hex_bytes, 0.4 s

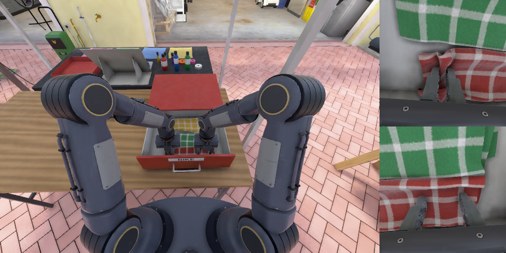R 74 657 346, -2 99 -12, 100 2 2, 50. L -98 652 342, 2 99 -12, 100 -2 2, 11. Base. Head 0 52. Camera 693, 0 78 62, 100 0 0

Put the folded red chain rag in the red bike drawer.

8008008008008008008C17FD7BD808800800800D55800800800800800
